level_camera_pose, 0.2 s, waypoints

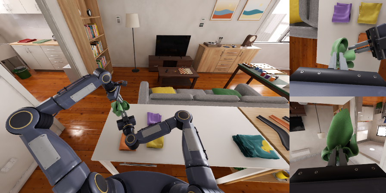R -152 529 435, -38 1 92, -92 0 -38, 7. L -165 459 478, 22 96 20, -2 21 -98, 7. Base. Camera 1595, 0 66 75, 100 0 0
R462632359462501592408500462007 L459615370522596520498521402007 B500500500

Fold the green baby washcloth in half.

R462632359462501592408500462002 L459615370522596520498521402008
